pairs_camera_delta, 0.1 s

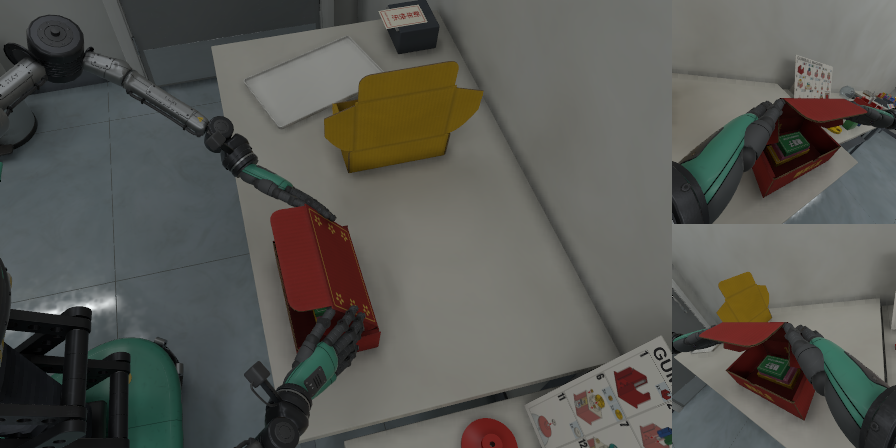R -62 187 987, -33 -34 88, 90 -40 18, 31, tips 56 104 75, 27 145 95, 4 154 100, -18 144 98, -40 123 85. L -113 14 1099, 6 100 1, -100 6 5, 31, tips 55 -104 75, 27 -146 94, 5 -154 101, -18 -139 104, -40 -123 85. Base. Camera 1842, 0 -54 -84

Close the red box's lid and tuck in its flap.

R: position x=+3 y=+8 z=+5 rotation rx=-6.0 ry=-5.3 rz=-9.1 grip=-3 thumb thumb_x=-1 thumb_y=-1 thumb_z=+3 index index_x=-2 index_y=-5 index_z=+6 middle middle_x=-1 middle_y=-3 middle_z=+4 ring ring_x=+0 ring_y=-1 ring_z=+0 | L: position x=-1 y=+3 z=+13 rotation rx=+6.0 ry=+3.4 rz=+10.9 grip=-3 thumb thumb_x=-1 thumb_y=+2 thumb_z=+3 index index_x=-1 index_y=+6 index_z=+7 middle middle_x=-2 middle_y=+3 middle_z=+5 ring ring_x=+0 ring_y=-5 ring_z=-5 little little_x=+0 little_y=+1 little_z=+0 | base forward=+0 left=+0 turn_left=+0.0
